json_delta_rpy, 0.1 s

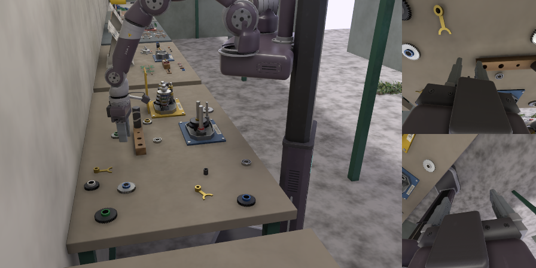R 240 -433 311, 0 0 -100, 0 -100 0, 94. L 432 326 96, -2 -1 -100, 29 -96 1, 33. Base. Camera -217 1331 648, 31 -85 -43, -94 -33 -1

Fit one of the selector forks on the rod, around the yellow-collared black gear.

{"left": {"position": {"x": 11.0, "y": 20.9, "z": -7.4}, "rotation": {"roll": 0.0, "pitch": 0.0, "yaw": 2.8}}}
